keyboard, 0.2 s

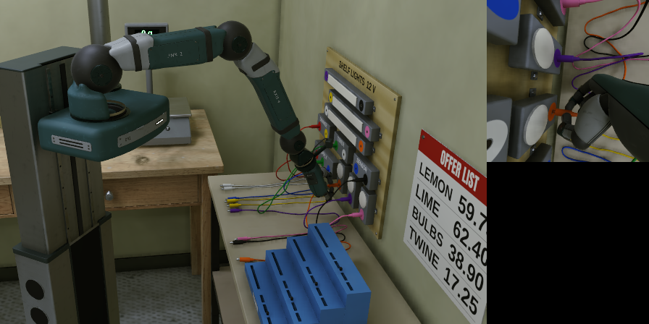R 293 764 1544, 58 42 69, 5 83 -55, 1, tips 17 36 106, 18 57 109, 6 46 62. Base. Camera 854, 1 41 91, 100 -2 0

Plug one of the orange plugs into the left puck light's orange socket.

> x1 thumb 2 4 -4 index 1 -4 -5
